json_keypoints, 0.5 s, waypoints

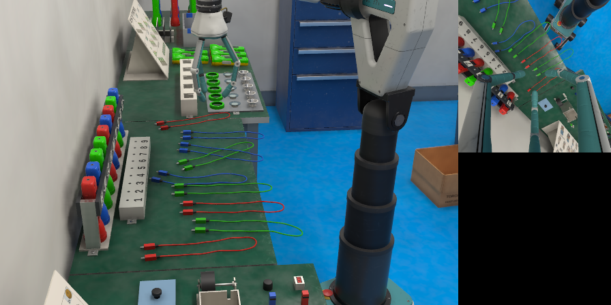R 469 -108 342, 0 0 -100, -4 100 0, 53, tips 0 -31 200, 29 17 200, -29 17 200. Base. Camera 1041 1111 863, -41 -79 -45, -89 46 0
{"arm": {"points": [468.9, -108.2, 462.1, 470.1, -144.3, 342.1, 467.2, -71.8, 342.2], "thumb": [0.0, -30.9, 199.9], "index": [28.6, 16.7, 199.9], "middle": [-29.4, 17.2, 199.9]}, "base": [0.0, 0.0, 0.000]}

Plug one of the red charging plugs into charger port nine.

{"arm": {"points": [452.6, -217.8, 411.8, 453.0, -238.8, 291.8, 450.7, -197.0, 291.8], "thumb": [0.0, -15.6, 198.3], "index": [13.3, 7.9, 197.9], "middle": [-14.0, 8.3, 197.8]}, "base": [0.0, 0.1, 0.000]}
